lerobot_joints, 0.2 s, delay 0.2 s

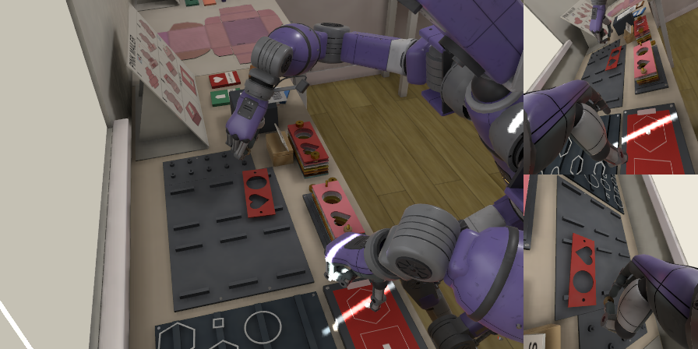R joints 117 57 -65 110 76 -77 -3, 562 -207 68, 12 -27 -96, 66 74 -12, 3, tips 18 33 107, 19 58 108, 7 43 70, -10 41 62. L joints 142 76 -91 116 114 -66 -25, 466 230 97, 0 0 -100, -45 89 0, 45, tips 15 -6 125, 15 -88 126, 6 -43 74, -10 -40 66. Torso joints 247. Base. Camera 666 669 717, -12 -77 -63, -98 21 -7
{"right_j1.pos": 116.7, "right_j2.pos": 57.3, "right_j3.pos": -65.2, "right_j4.pos": 110.3, "right_j5.pos": 75.8, "right_j6.pos": -77.2, "right_j7.pos": -3.1, "right_grip.pos": 3, "right_thumb_x.pos": 17.8, "right_thumb_y.pos": 33.0, "right_thumb_z.pos": 107.0, "right_index_x.pos": 18.8, "right_index_y.pos": 58.1, "right_index_z.pos": 108.0, "right_middle_x.pos": 6.5, "right_middle_y.pos": 43.2, "right_middle_z.pos": 69.6, "right_ring_x.pos": -10.2, "right_ring_y.pos": 41.1, "right_ring_z.pos": 61.7, "left_j1.pos": 141.5, "left_j2.pos": 76.4, "left_j3.pos": -90.6, "left_j4.pos": 115.5, "left_j5.pos": 113.9, "left_j6.pos": -66.5, "left_j7.pos": -25.2, "left_grip.pos": 47, "left_thumb_x.pos": 14.7, "left_thumb_y.pos": -5.7, "left_thumb_z.pos": 124.8, "left_index_x.pos": 14.8, "left_index_y.pos": -88.2, "left_index_z.pos": 125.6, "left_middle_x.pos": 6.4, "left_middle_y.pos": -43.4, "left_middle_z.pos": 74.1, "left_ring_x.pos": -10.1, "left_ring_y.pos": -40.3, "left_ring_z.pos": 65.7, "t1.pos": 247.1, "forward.pos": 0.0, "left.pos": 0.0, "turn_left.pos": 0.0}

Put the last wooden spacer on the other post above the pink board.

{"right_j1.pos": 118.3, "right_j2.pos": 55.0, "right_j3.pos": -66.7, "right_j4.pos": 127.2, "right_j5.pos": 75.5, "right_j6.pos": -79.6, "right_j7.pos": 9.2, "right_grip.pos": 0, "right_thumb_x.pos": 18.2, "right_thumb_y.pos": 35.3, "right_thumb_z.pos": 106.1, "right_index_x.pos": 19.2, "right_index_y.pos": 55.8, "right_index_z.pos": 107.0, "right_middle_x.pos": 6.5, "right_middle_y.pos": 43.2, "right_middle_z.pos": 69.6, "right_ring_x.pos": -10.2, "right_ring_y.pos": 41.1, "right_ring_z.pos": 62.0, "left_j1.pos": 141.6, "left_j2.pos": 76.4, "left_j3.pos": -90.6, "left_j4.pos": 115.5, "left_j5.pos": 113.8, "left_j6.pos": -66.5, "left_j7.pos": -25.2, "left_grip.pos": 47, "left_thumb_x.pos": 14.6, "left_thumb_y.pos": -5.8, "left_thumb_z.pos": 124.8, "left_index_x.pos": 14.8, "left_index_y.pos": -88.4, "left_index_z.pos": 125.6, "left_middle_x.pos": 6.4, "left_middle_y.pos": -43.5, "left_middle_z.pos": 73.3, "left_ring_x.pos": -10.2, "left_ring_y.pos": -40.2, "left_ring_z.pos": 65.0, "t1.pos": 246.9, "forward.pos": 0.2, "left.pos": 0.0, "turn_left.pos": 0.0}
